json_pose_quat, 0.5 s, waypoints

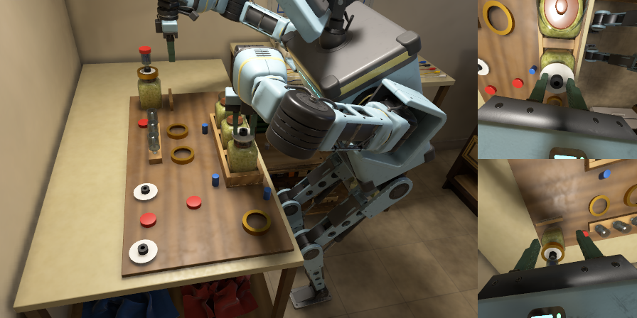R 546 -343 234, 1 0 -100, 1 100 0, 70. L 377 65 177, 1 0 -100, -98 18 -1, 36. Base. Camera 595 833 735, -20 -74 -64, -97 22 5
{"right": {"position": [0.546, -0.343, 0.234], "rotation": [0.003, 0.005, 1.000, 0.002], "gripper": 0.070}, "left": {"position": [0.377, 0.065, 0.177], "rotation": [0.004, -0.642, 0.767, 0.000], "gripper": 0.036}, "base": [0.000, 0.000, 0.000]}

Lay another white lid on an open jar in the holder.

{"left": {"position": [0.400, 0.083, 0.209], "rotation": [0.000, -0.603, 0.798, 0.002]}}
